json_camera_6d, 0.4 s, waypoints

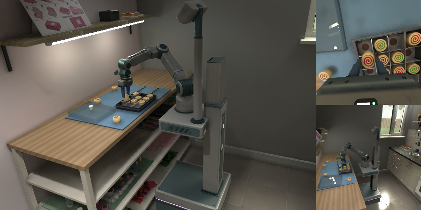R -229 -74 1855, -2 89 45, 53 -37 76, 42. Base. Camera 781, -6 -91 -40
{"arm": {"position": [-0.229, -0.074, 1.855], "rotation": [-0.848, -0.250, 0.467, 0.529, -0.370, 0.763], "gripper": 0.042}, "base": [0.000, 0.000, 0.000]}

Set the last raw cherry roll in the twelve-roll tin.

{"arm": {"position": [-0.201, -0.055, 1.840], "rotation": [-0.857, -0.238, 0.457, 0.515, -0.364, 0.776], "gripper": 0.041}, "base": [0.000, 0.000, 0.000]}
